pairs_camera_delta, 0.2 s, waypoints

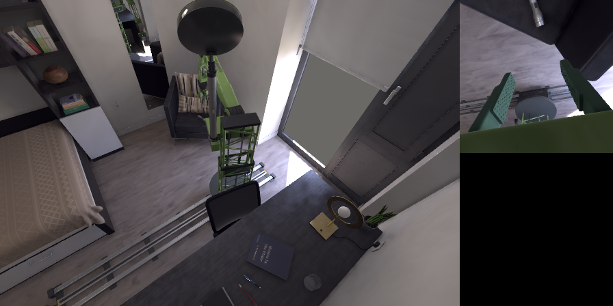R -311 -622 2428, -4 63 77, 79 -46 42, 72. Base. Camera 2345, 4 -63 -78

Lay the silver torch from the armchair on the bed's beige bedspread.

position x=-17 y=+11 z=+61 rotation rx=+0.7 ry=-2.2 rz=-2.5 | base forward=+0 left=+0 turn_left=+0.0
